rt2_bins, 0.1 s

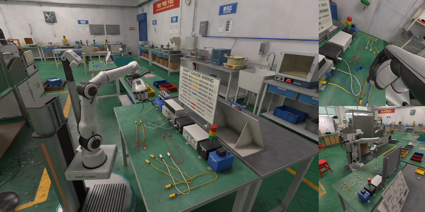R 440 240 1056, 20 3 -98, 16 -99 0, 0, tips 25 56 155, 27 74 157, 9 64 89, -15 61 79, -31 60 72. Base. Camera 493 -905 1554, 4 91 -42, 100 -4 0

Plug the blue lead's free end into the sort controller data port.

0 128 128 128 128 128 128 254 128 128 128 128 128 128 128 128 128 128 128 128 128 128 128 128 128 128
